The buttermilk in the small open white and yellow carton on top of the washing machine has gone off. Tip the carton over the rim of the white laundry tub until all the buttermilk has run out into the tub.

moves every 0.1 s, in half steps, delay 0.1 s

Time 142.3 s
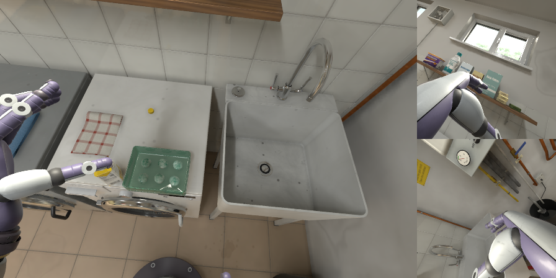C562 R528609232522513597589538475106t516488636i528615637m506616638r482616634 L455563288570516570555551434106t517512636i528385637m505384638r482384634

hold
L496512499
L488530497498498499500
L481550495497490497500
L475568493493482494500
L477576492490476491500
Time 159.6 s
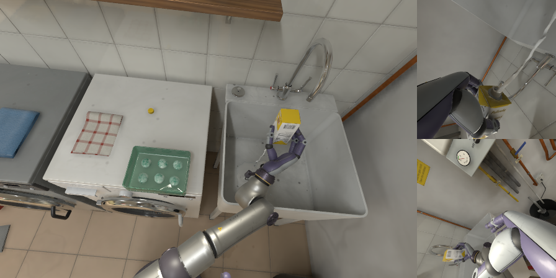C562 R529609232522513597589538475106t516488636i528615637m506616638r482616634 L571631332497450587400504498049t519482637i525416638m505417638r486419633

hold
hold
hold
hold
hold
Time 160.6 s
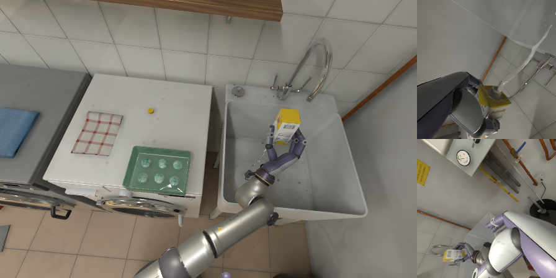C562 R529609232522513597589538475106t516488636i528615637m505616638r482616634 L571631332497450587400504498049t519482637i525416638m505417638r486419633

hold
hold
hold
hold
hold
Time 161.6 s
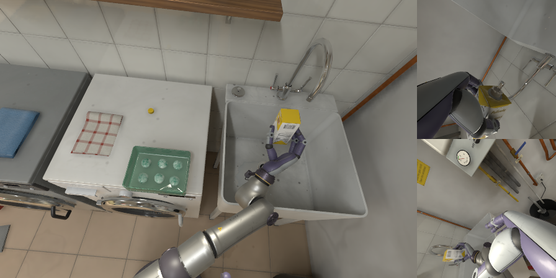C562 R529609232522513597589538475106t516488636i528615637m505616638r482616634 L571631332497450587400504498049t519482637i525416638m506417638r486419633

hold
hold
hold
hold
L496508507489500493500
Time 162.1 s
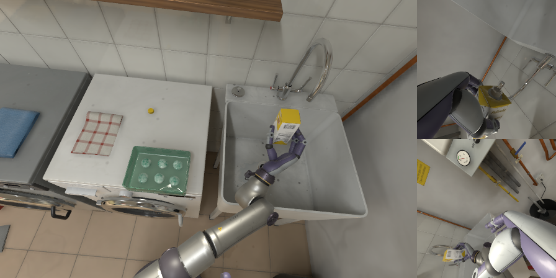C562 R529609232522513597589538475106t516488636i528615637m505616638r482616634 L571631332497450587400504498049t519482637i525416638m506417638r486419633

L490518514479502484500
L485526519472504474500
L482530522464506466500
L481534526457506460500
L476532527452504454500
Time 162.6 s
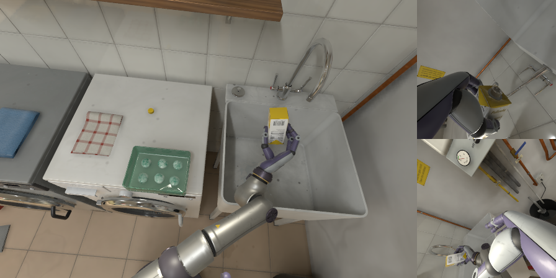C562 R529609232522513597589538475106t516488636i528615637m505616638r482616634 L568637336493466594402518499049t519482637i525416638m505417638r486419633

L477530525452504448500
L478524521452504446500
L485528517452504446500
L489530510452502448500
L495534503452502448500
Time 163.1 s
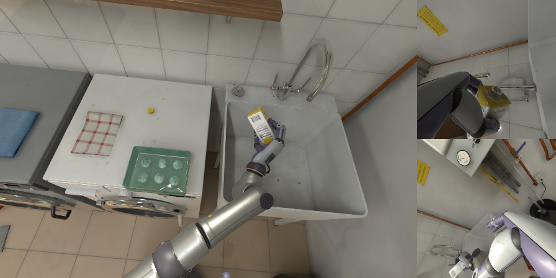C562 R528609232522513597589538475106t516488636i528615637m505616638r482616634 L562648343495519598422561484049t519482637i525416638m506417638r486419633

L496528499454500447500
L501528496453498444500
L501516496455498445500
L502508494457496445500
L498504491457494443500
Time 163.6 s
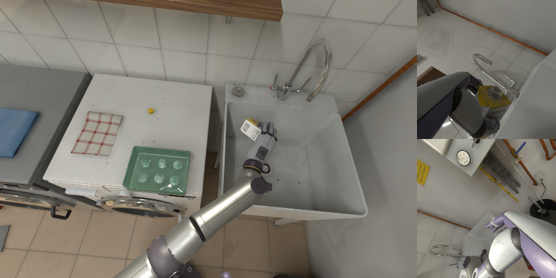C562 R529609232522513597589538475106t516488636i528615637m506616638r482616634 L563658342516558580460578452049t519482637i525416638m505417638r486419633

L491498487459492444500
L475488485458490446500
L460482479458488446500
L445476473461484444500
L434472466463478445500
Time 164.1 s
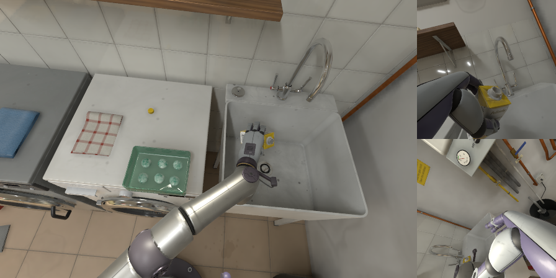C562 R528609232522513597589538475106t516488636i528615637m505616638r482616634 L559657338546569556504562421049t518482637i525416638m506417638r486419634

L421468463464470447500
L405462459466464450500
L395460458470460455500
L386460462474456464500
L383464465479456476500
